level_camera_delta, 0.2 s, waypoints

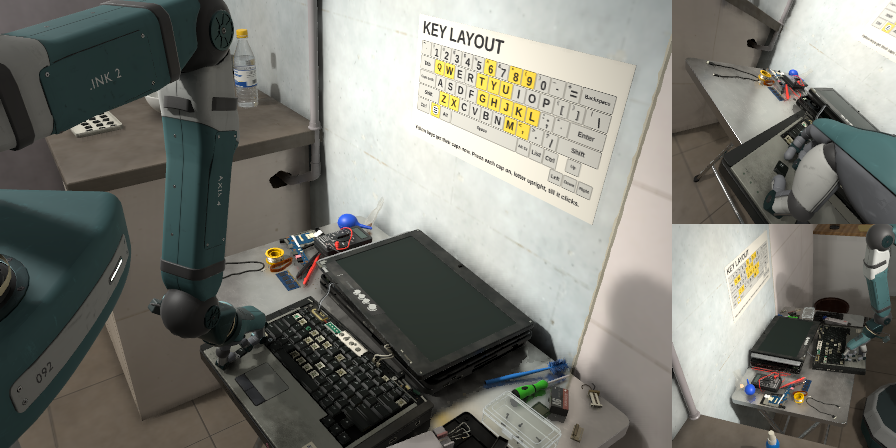R -163 672 693, -12 99 11, 61 -1 79, 15, tips 17 26 106, 17 68 107, 6 43 75. Base. Camera 695, 0 51 86, 100 0 0

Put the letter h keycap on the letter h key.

R501501500500500500499t500503501i500498500m500500499 B500500500
